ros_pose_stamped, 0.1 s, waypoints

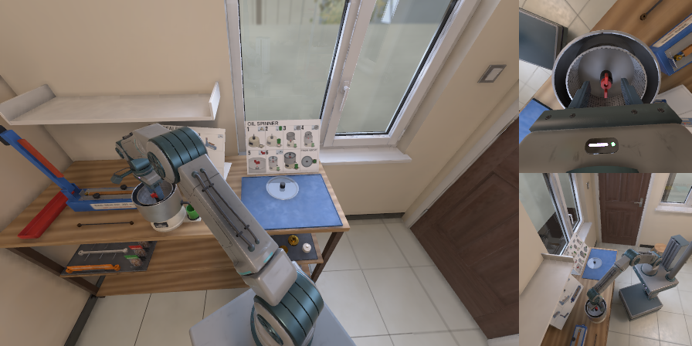R 664 203 995, 0 0 -100, 90 44 0, 56. Base. Head -31 43. Camera -5 108 1587, 63 -38 -68, -51 -86 0
pose: {position: {x: 0.6638, y: 0.2033, z: 0.9945}, orientation: {x: 0.531, y: 0.847, z: 0.001, w: 0.001}}
gripper: {position: 0.0560}
base: {forward: 0.0000, left: 0.0000, turn_left: 0.000}
head: {pan: -0.538, tilt: 0.743}

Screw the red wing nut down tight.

pose: {position: {x: 0.6635, y: 0.2031, z: 0.9941}, orientation: {x: 0.206, y: 0.979, z: 0.001, w: 0.001}}
base: {forward: 0.0000, left: 0.0000, turn_left: 0.001}
head: {pan: -0.534, tilt: 0.743}
